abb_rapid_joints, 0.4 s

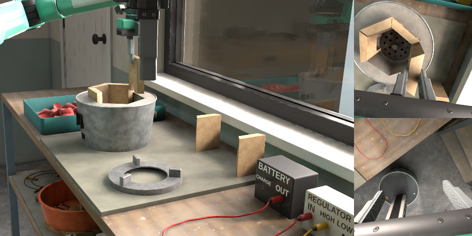R joints -22 136 38 107 -48 84 -141, 497 -293 399, 0 0 -100, 0 -100 0, 110. L joints 122 84 -108 104 97 -103 135, 474 538 268, 0 0 -100, 91 41 0, 20. Torso joints 623. Base. Camera 488 -933 507, 8 96 -28, 100 -7 3
T_ROB_R: MoveAbsJ [-22.2,136.5,38.1,106.9,-47.6,84.0,-140.9], vmax, fine, tool0;
T_ROB_R: g_MoveTo 110.0;
T_ROB_L: MoveAbsJ [122.5,83.8,-107.8,104.3,96.7,-102.9,135.1], vmax, fine, tool0;
T_ROB_L: g_MoveTo 19.5;
Set_torso [622.8];
Set_base [0.0,0.0,0.0];

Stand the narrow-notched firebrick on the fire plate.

T_ROB_L: MoveAbsJ [120.0,84.9,-108.6,105.4,95.2,-99.9,134.9], vmax, fine, tool0;
T_ROB_L: g_MoveTo 0.0;
